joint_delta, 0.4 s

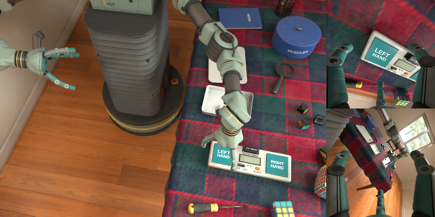R joints 95 46 -96 92 -31 69 143, 480 -62 277, -23 94 -25, 86 32 39, 142, tips 0 -82 147, 71 41 147, -71 41 147. L joints 82 42 -70 37 -143 111 104, 613 510 68, 4 2 -100, -84 55 -2, 138, tips 0 77 147, 66 -38 146, -67 -38 147. Torso joints 254. Camera 1065 408 1045, -51 -13 -85, -19 98 -4

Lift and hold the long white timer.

L489497506493505492509501t500500500i500500500m500499500
